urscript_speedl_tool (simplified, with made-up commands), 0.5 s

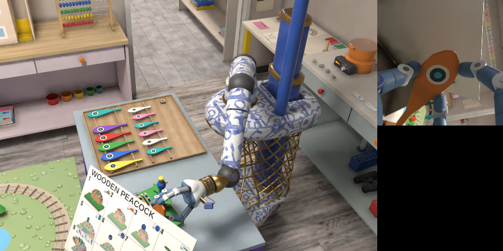R -65 952 809, -85 0 -53, -37 -71 60, 49, tips 0 -35 147, 28 17 146, -26 14 146. Base. Camera 1140, 1 62 78, 100 -2 0

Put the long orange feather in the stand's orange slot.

speedl(in_tool([-0.026, -0.001, 0.002, 0.00, 0.00, 0.00]), a=5)
rq_move(194)
set_thumb([0.000, 0.000, 0.000])
set_index([0.000, 0.000, 0.000])
set_middle([0.000, 0.000, 0.000])
set_base([0.000, 0.000, 0.000])
